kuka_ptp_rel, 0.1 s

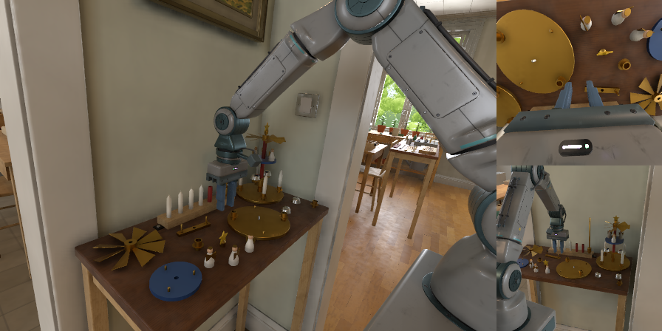R joints -10 37 2 98 -2 44 3, 582 106 80, 0 0 -100, -17 99 0, 28. Torso joints 536. Base. Camera 103 500 369, 69 -67 -27, -67 -73 9

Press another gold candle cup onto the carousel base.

PTP_REL {A1 -2.63, A2 0.73, A3 0.00, A4 0.31, A5 -0.07, A6 -1.04, A7 2.69}
